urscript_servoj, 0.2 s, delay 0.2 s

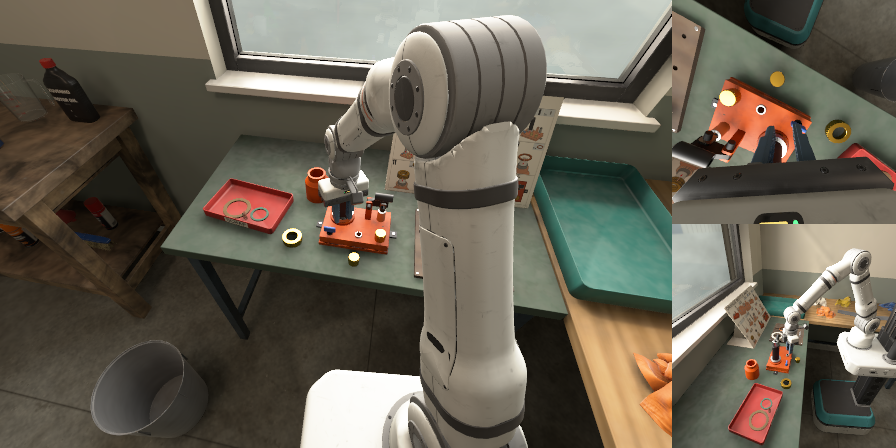R joints -21 26 109 0 45 -5, 526 179 114, 1 0 -100, -44 90 0, 24. Torso joints 488. Base. Camera 2 156 684, 65 5 -75, 8 -100 0
servoj([-0.3664, 0.4475, 1.9019, 0.0018, 0.7827, -0.0912])
rq_move(199)
set_torso([0.488])
set_base([0.000, 0.000, 0.0000])

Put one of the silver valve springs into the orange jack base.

servoj([-0.1840, 0.3574, 2.0623, -0.0076, 0.7177, -0.5402])
set_base([0.000, 0.000, -0.0002])
